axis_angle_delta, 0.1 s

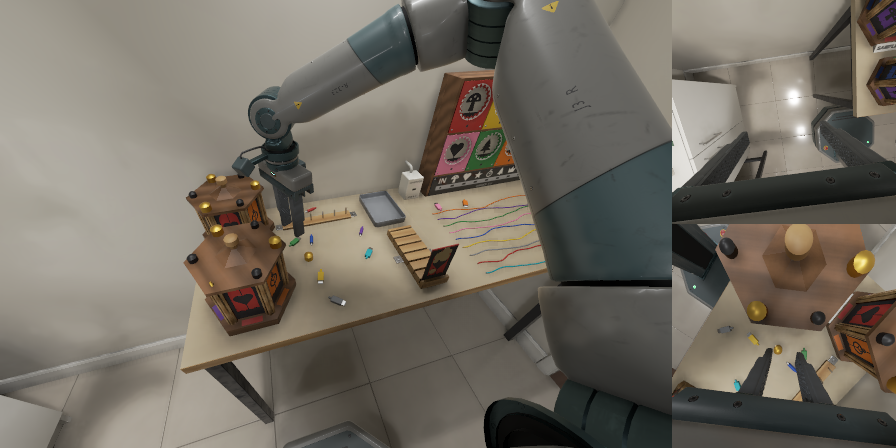R 573 -37 137, 0 0 -100, 89 47 0, 42. L 458 536 295, 0 0 -100, 0 -100 0, 128. Base. Head -16 42. Camera 135 -21 528, 71 -21 -67, -27 -96 0

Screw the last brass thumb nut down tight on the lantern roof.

right position: 0.0 -2.3 -5.0; rotation: -0.01 0.02 1.00 3.4
left position: 0.0 0.0 0.0; rotation: 0.87 -0.49 0.02 0.1
base: 0.0 0.0 0.0
